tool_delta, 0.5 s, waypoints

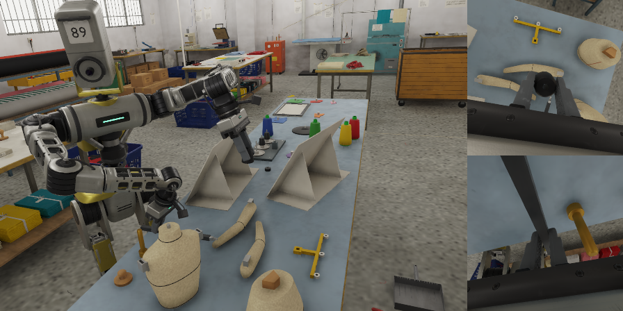R -297 637 994, -36 92 17, -42 0 -91, 13. L 18 366 929, 35 93 -13, -36 0 -93, 31. Base. Camera 712, -2 37 93, 100 6 0

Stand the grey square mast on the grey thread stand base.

R396569464498522494487 L499500499500500500470
